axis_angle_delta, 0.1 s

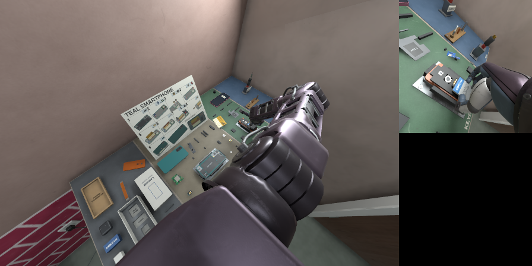R 235 -630 37, 2 9 -100, -2 -100 -9, 18, tips 14 18 91, 14 60 92, 6 37 57, -8 35 51, -18 34 46. Base. Camera 101 -53 708, 40 -38 -84, -69 -72 0

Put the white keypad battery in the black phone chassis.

position: -0.1 -0.1 0.0; rotation: -0.64 -0.70 0.32 0.8; gripper: 0.3; thumb: 0.0 0.2 -0.1; index: 0.0 -0.4 -0.1; middle: 0.0 0.0 0.0; ring: 0.0 0.0 0.0; little: 0.0 0.0 -0.1
